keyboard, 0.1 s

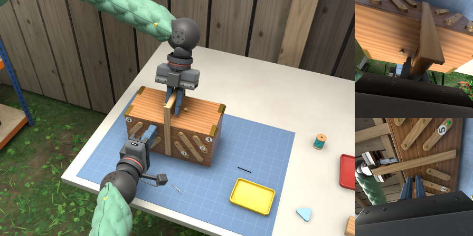R -70 756 687, 35 4 94, -1 100 -4, 10. L -12 716 736, -13 90 -41, 95 0 -32, 16. Camera 880, 0 71 70, 100 0 0

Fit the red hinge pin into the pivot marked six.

R> d1 f1 z9 L> x16
